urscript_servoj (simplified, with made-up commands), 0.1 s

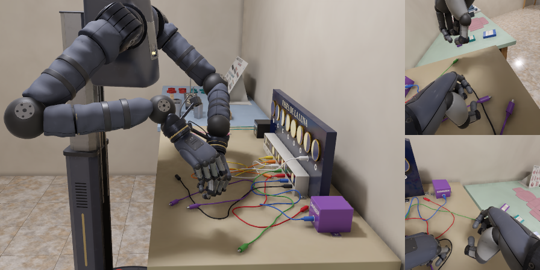R joints -43 42 11 141 8 -63 79, 335 -330 138, 22 26 -94, 77 -64 0, 10, tips 17 29 107, 18 65 107, 7 43 74, -10 40 66, -21 39 59. L joints 49 -1 -97 80 54 -38 24, 306 -230 37, -31 -13 -94, -37 93 0, 9, tips 17 -29 106, 17 -65 108, 7 -43 74, -10 -40 66, -22 -39 60. Torso joints 825. Base. Camera 375 -1307 558, -6 95 -30, 100 8 2
right: servoj([-0.7506, 0.7255, 0.1849, 2.4634, 0.1372, -1.1017, 1.3719])
right: rq_move(229)
right: set_thumb([0.017, 0.029, 0.107])
right: set_index([0.018, 0.065, 0.107])
right: set_middle([0.007, 0.043, 0.074])
right: set_ring([-0.010, 0.040, 0.066])
right: set_little([-0.021, 0.039, 0.059])
left: servoj([0.8529, -0.0192, -1.6952, 1.4013, 0.9510, -0.6588, 0.4149])
left: rq_move(230)
left: set_thumb([0.017, -0.029, 0.106])
left: set_index([0.017, -0.065, 0.108])
left: set_middle([0.007, -0.043, 0.074])
left: set_ring([-0.010, -0.040, 0.066])
left: set_little([-0.022, -0.039, 0.060])
set_torso([0.825])
set_base([0.000, 0.000, 0.0000])

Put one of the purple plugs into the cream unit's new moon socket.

right: servoj([-0.7511, 0.7263, 0.1860, 2.4639, 0.1386, -1.1018, 1.3720])
right: set_middle([0.007, 0.043, 0.073])
right: set_little([-0.021, 0.039, 0.058])
left: servoj([0.8575, -0.0239, -1.7127, 1.3913, 0.9514, -0.6405, 0.4259])
set_base([0.000, 0.000, -0.0001])
